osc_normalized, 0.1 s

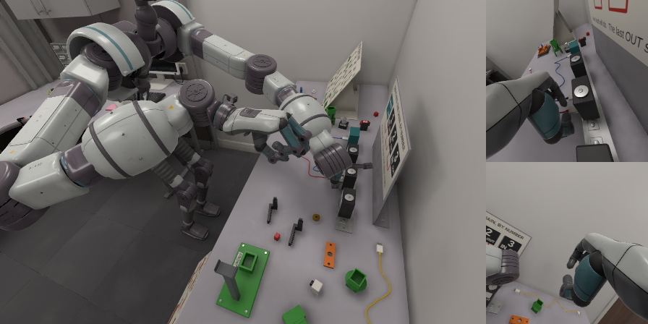R 740 -357 1119, 57 -9 -81, 81 -11 58, 7, tips 24 39 133, 26 78 135, 9 54 93. L 845 -82 794, 14 6 -99, 26 -96 -2, 6, tips 24 -40 133, 26 -78 136, 8 -54 93. Base. Camera 814 -751 1483, -34 66 -67, 92 37 -11

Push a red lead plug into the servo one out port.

[0.000, 0.000, 0.000, 0.000, 0.000, 0.000, 0.88, 0.000, 0.000, 0.000, 0.000, 0.000, 0.000, 0.000, 0.000, 0.000, -0.006, 0.001, 0.005, 0.032, 0.004, 0.006, 0.92, -0.012, -0.009, -0.004, 0.000, 0.011, 0.001, 0.000, 0.000, 0.000, 0.000, 0.000, 0.000]
